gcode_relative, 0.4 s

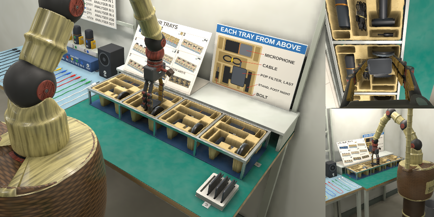R 607 41 110, 1 -1 -100, -100 -5 -1, 81. Base. Camera -349 -710 825, 69 50 -52, 61 -79 4

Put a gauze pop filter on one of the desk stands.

G91 G1 X-0.1 Y-0.6 Z-0.3 A-0.1 B-0.1 C0.1 S94.1
